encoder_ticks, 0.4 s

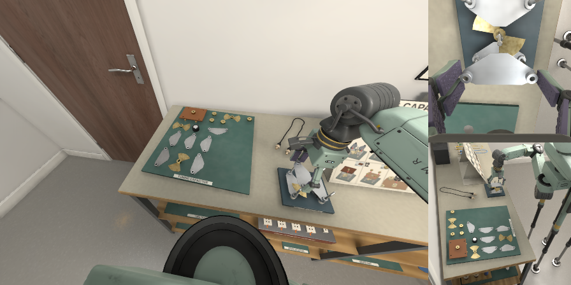R joints 105 104 -69 126 -66 98 -64, 500 -223 104, 0 0 -100, -100 2 0, 96. Torso joints 587. Base. Camera 234 12 495, 67 10 -74, 15 -99 0
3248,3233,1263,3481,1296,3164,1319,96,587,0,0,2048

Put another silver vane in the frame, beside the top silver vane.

3249,3227,1256,3486,1288,3159,1318,88,587,0,0,2048
